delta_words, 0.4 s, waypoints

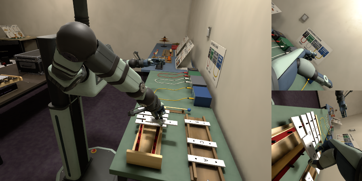R 124 427 592, 42 90 -9, 21 -1 98, 15, tips 13 20 105, 12 58 105, 6 38 55, -9 35 49. L 159 279 1061, 52 -15 -84, -84 4 -53, 81, tips 13 10 103, 18 -89 104, 3 -89 105, -11 -90 102. Base. Camera 528, 1 43 91, 100 -2 0

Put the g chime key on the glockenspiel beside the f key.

R left 49 down 12 away 1 ccw 1 close 14t500508498i501491498m500500500r500500500 L right 0 cw 1 B500500500
